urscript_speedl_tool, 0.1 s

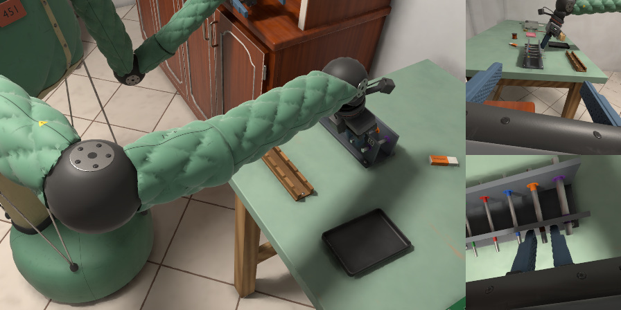R 286 669 669, 35 92 19, 48 0 -88, 20. L 91 575 1102, 41 7 -91, -91 12 -40, 110. Camera 1526, 0 74 67, 100 0 0

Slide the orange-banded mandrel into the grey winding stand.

speedl(in_tool([-0.006, -0.001, -0.101, 0.00, 0.00, 0.00]), a=5) # right
rq_move(208) # right
speedl(in_tool([0.000, 0.000, 0.000, 0.00, 0.00, 0.00]), a=5) # left
rq_move(0) # left
